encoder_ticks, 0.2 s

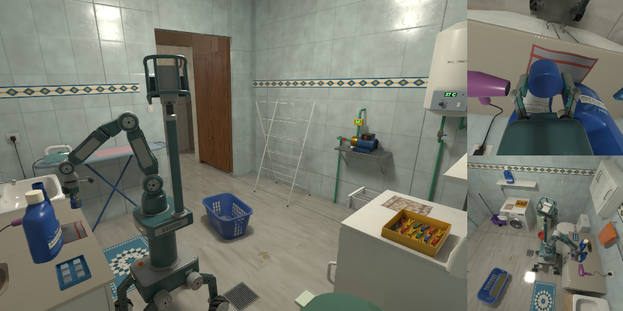R joints 13 7 123 0 51 -27, 393 -86 967, 0 0 -100, -24 97 0, 50. Base. Camera 516 1332 1553, -61 -74 -29, -76 65 -2
2196,2123,3442,2046,2624,1744,50,0,0,2048

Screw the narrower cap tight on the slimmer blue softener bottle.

2195,2068,3392,2044,2734,1495,40,0,0,2048
